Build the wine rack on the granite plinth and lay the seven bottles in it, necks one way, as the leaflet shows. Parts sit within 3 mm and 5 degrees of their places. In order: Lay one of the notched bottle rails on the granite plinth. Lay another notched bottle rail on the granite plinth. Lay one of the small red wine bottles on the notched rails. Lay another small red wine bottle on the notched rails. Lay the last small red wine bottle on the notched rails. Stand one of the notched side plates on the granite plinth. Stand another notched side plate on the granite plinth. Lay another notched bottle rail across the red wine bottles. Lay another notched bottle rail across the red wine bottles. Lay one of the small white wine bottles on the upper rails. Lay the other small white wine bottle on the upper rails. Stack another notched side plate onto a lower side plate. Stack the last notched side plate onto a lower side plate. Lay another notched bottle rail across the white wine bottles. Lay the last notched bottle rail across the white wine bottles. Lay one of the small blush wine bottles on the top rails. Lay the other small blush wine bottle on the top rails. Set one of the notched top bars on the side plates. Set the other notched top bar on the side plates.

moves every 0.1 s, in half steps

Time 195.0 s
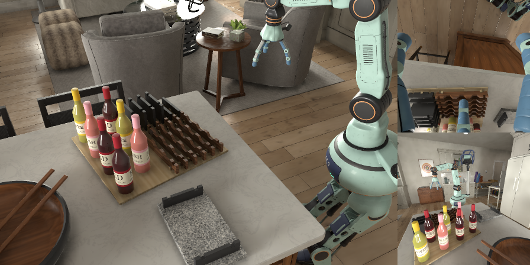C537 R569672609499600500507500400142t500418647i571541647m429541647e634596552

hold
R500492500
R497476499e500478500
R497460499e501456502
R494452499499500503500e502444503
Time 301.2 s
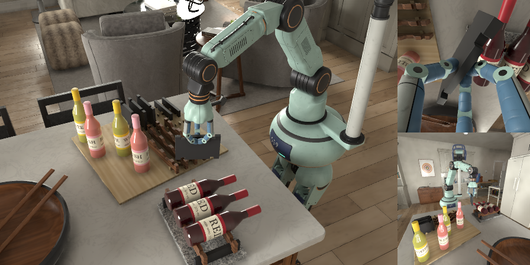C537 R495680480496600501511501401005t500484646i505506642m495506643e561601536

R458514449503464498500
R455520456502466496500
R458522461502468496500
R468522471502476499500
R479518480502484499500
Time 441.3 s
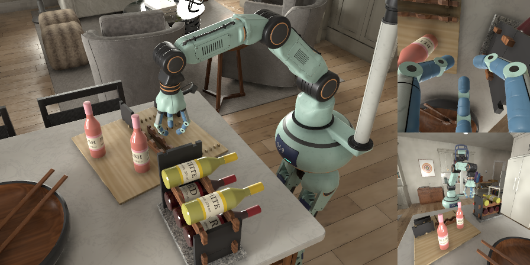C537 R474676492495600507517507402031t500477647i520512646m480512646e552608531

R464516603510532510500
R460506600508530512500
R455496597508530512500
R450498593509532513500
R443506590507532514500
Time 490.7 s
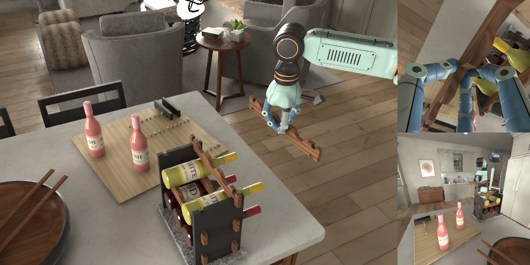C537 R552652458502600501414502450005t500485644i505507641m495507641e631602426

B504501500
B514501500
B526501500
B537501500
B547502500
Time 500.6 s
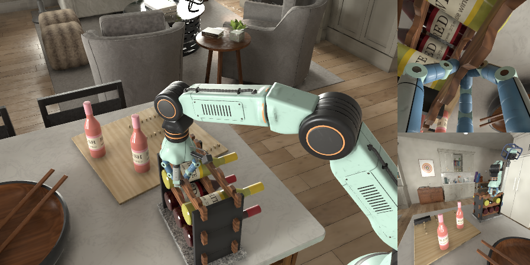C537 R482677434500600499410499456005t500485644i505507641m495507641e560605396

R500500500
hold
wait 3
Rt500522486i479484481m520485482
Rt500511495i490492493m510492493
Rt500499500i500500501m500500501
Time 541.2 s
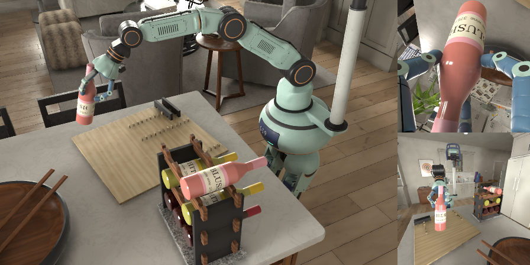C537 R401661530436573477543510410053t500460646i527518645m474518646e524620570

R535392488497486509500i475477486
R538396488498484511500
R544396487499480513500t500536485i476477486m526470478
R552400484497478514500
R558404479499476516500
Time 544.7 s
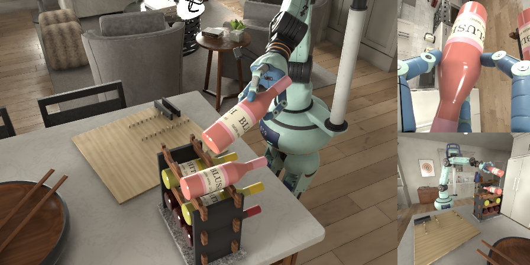C537 R530616427459540418523592533054t500459646i528517645m474517645e581588563

R507518500519486531500i485474489m524470481
R498518508519488531500
R490518517519490531500
R482518527520492530500
R475520534522492531500
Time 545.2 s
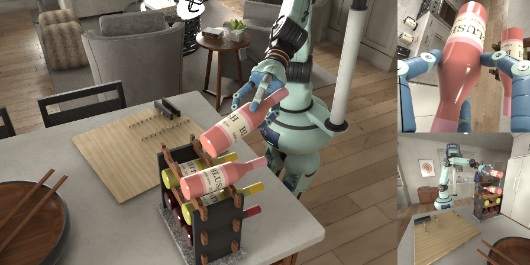C537 R528622431456544422494585552054t500459646i528517645m474517645e581588563

R468522542522494531500
R461526546522494531500
R456526549522496531500
R456526552522498531500
R456530552522500531500
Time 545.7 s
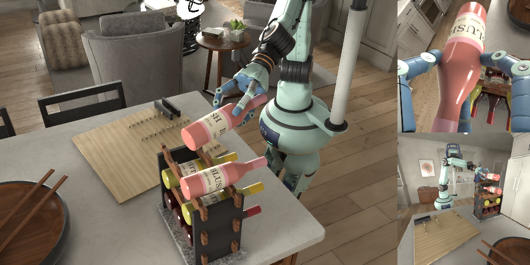C537 R517630442447546428471569566054t500459646i528517645m474517645e581586568

R457532551523500533500
R457536551523502530500
R459540550522502529500
R461546546520504530500i486474490
R463550542519504528500
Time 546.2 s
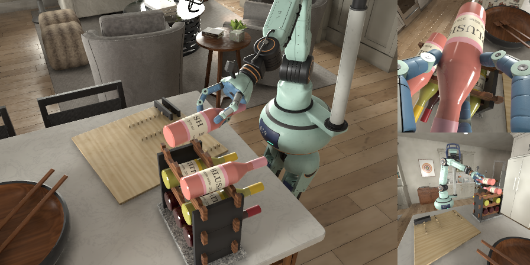C537 R504643457433543440455541579053t500459646i528516645m474517645e580586570

R471554535516504523500
R476556529511504519500
R486550519506502513500
R494540509
R499520503501502504500
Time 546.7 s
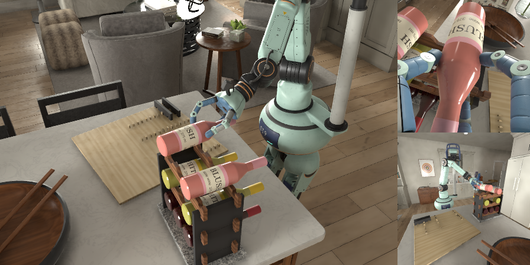C537 R499656462427540444453529583053t500459646i528516646m474517645e578587566

R501504502499502503500
hold
hold
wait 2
R501494502
hold
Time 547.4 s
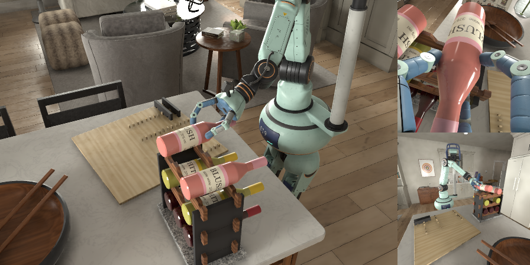C537 R499657462427540445453529584053t500459646i528516646m474517645e577588565

hold
hold
R507504503498506501500
R509514506498512501500
R512524506500512500500
R510528508500512500500i487475490m525470480
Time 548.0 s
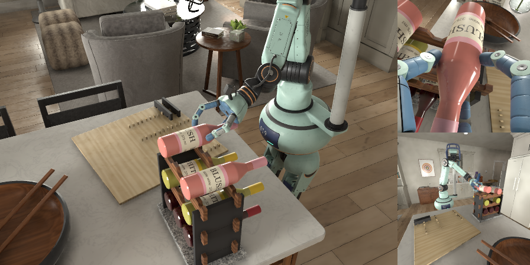C537 R501660464424541450459529586053t500459646i528516646m474517645e577588563

R506526505
R504522502
R501512502
hold
hold
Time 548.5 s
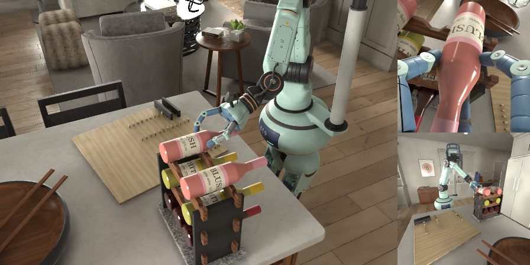C537 R501665464422541452462529588053t500459646i528516646m474517645e577590561

hold
hold
R501500502498502501500
R501504502
R500506500
R500506500
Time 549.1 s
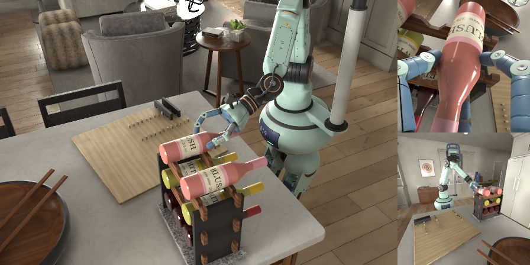C537 R501667464422542453463529588053t500459646i528516646m474516645e576590560

R501506502
R501498502
R500496500
hold
hold
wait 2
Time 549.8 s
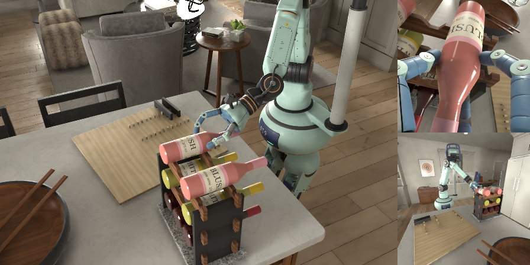C537 R501667464422542453463529588053t500458646i528515646m474516645e576590560

R500500500500500500500t499535487i486481492m525475482
Rt500517496i494490497m511487494
R500498500501500502500t500499500i501500500m499500500
Rt500497500i502501500m498501500
Rt500496500i504502500m496502500
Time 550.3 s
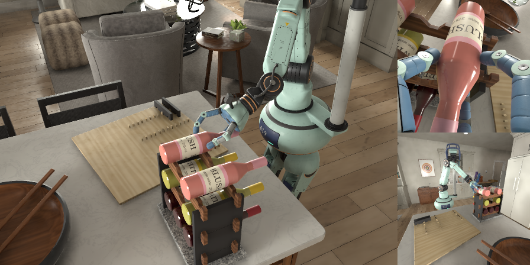C537 R501667464422542453463529588058t500456646i529516646m472518646e576590560

Rt500494500i510505500m489505500
Ri509506500m487505500
Rt500500501i506505501m491504501
Rt500504501
Rt500504500m500500501
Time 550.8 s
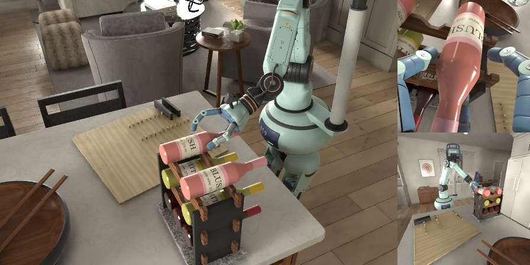C537 R501667464422542453463529588076t500452647i539522647m460523646e576590560

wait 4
R500502500
hold
hold
R509492506502500496500t500502500i498499500m502499500
R520482511504500492500t500505500i496497500m504497500
R526474516505500489500i496497500m504497500
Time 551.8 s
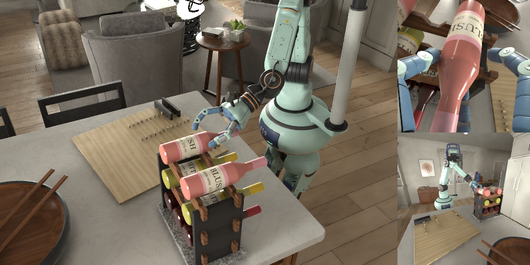C537 R503665466424545454464528589071t500456646i537522647m462522647e578589562

R529470517508500487500t500505500i496498500m504498500
R531468517508500487500t500506499i492495498m508495498
R530470518507502485500t500501500i499499500m502499500
R522478521501506484500
R514486524495508482500t500499501
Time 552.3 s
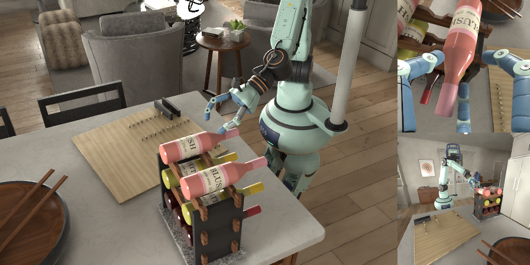C537 R511658471429557458469528591059t500461646i533518646m468518647e582585571

R503498529486514480500i501501500m498501500
R493506532479522480500m499501500
R488510532478524479500
R488512532478524479500
R488512535476524480500
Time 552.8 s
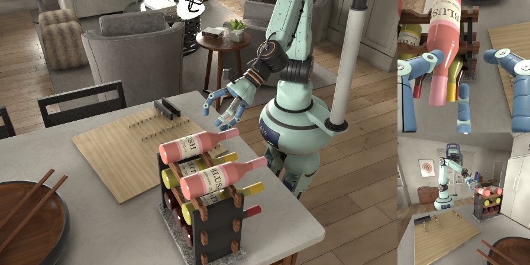C537 R510659479433563460493548587061t500461647i533519647m466519647e584584577

R488512532479524480500
R487512533479524480500
R487510531479526480500
R488512532478526479500
R488514532479526480500
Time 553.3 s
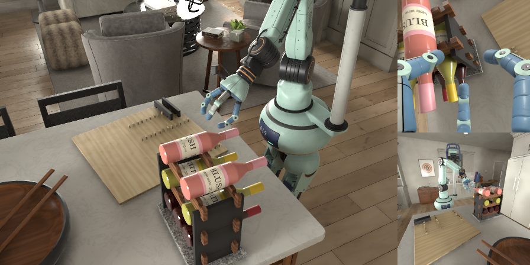C537 R507662487436567461519562576061t500461647i534519647m466519647e584583581

R487512533479526480500
R487512533479526480500
R488512532479526480500
R487512533480528482500
R487512533482528481500
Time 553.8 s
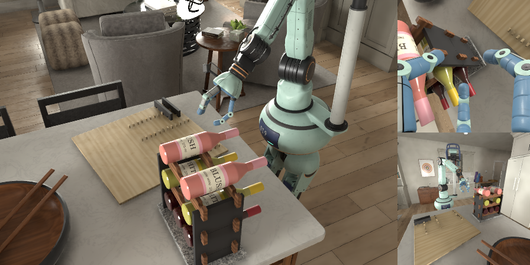C537 R503666497440571463550570551061t500461647i534519647m466519647e585583584

R488514535482528481500
R486514536482528481500
R486512536480528482500
R486512536480528482500
R486514536482528481500
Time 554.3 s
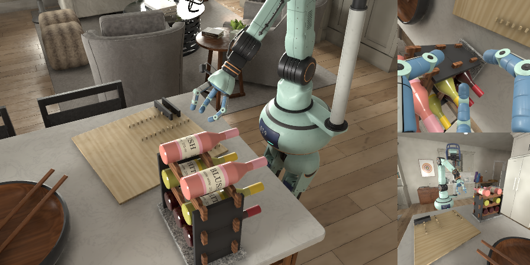C537 R499670507444575465573565522061t500461647i534519647m466519647e586582586

R486516536483528483500
R484516537483530483500
R486514539483530483500
R487514541483530483500
R485516542483530483500
